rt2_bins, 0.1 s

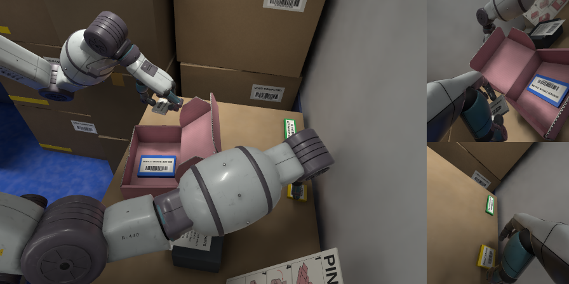R 1016 -48 802, 18 -11 -98, 58 82 1, 49, tips 22 10 153, 21 106 155, 8 54 93. L 631 207 873, 11 18 -98, -91 41 -2, 23, tips 24 -28 133, 25 -89 135, 9 -55 79. Base. Camera 689 -439 1415, 11 67 -74, 99 -11 5

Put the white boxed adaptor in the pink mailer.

0 128 128 128 128 128 128 149 128 128 128 128 128 128 128 128 128 124 108 128 129 128 121 238 128 128 128 128 128 128 128 128 128 128 128 128
